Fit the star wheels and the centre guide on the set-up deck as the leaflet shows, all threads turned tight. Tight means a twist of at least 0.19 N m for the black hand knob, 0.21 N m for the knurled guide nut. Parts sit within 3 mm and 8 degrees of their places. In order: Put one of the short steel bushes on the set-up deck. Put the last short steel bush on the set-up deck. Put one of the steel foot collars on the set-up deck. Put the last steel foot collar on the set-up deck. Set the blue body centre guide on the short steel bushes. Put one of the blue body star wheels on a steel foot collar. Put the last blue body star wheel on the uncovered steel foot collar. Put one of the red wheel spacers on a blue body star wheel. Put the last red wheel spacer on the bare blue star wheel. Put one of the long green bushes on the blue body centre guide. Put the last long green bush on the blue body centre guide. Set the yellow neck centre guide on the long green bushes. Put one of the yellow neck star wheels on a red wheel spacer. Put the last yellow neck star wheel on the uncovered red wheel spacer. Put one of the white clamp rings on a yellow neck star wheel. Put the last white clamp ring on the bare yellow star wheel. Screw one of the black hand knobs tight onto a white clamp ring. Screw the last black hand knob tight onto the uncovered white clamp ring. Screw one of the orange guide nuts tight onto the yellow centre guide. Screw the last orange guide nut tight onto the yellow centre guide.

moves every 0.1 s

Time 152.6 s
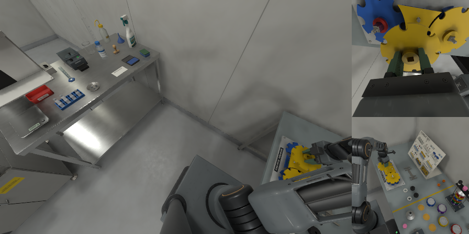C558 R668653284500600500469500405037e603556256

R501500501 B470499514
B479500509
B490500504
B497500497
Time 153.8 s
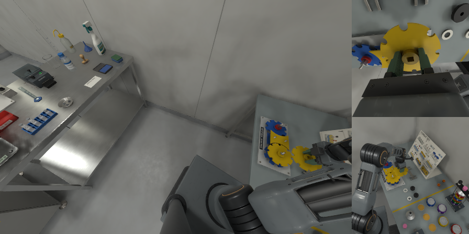C558 R668653284500600500469500405037e604556257

B500500460
B500500478
R500500501 B504500494
R499499502 B515500501
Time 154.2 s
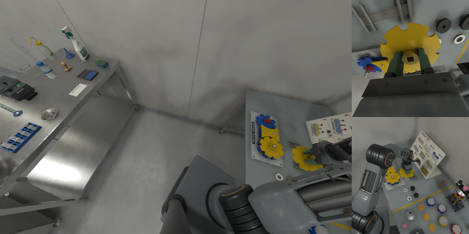C558 R668653284500600500469500405037e604556258

B531500502
B546500502
B554500503
B555500503
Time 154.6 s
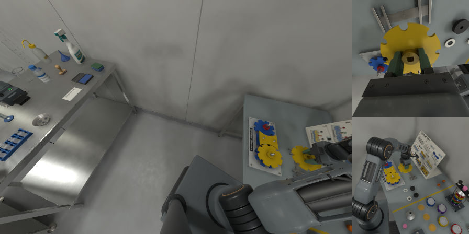C558 R668653284500600500469500405037e606556260

R500500500 B547500502
B536500501
B520500501
hold
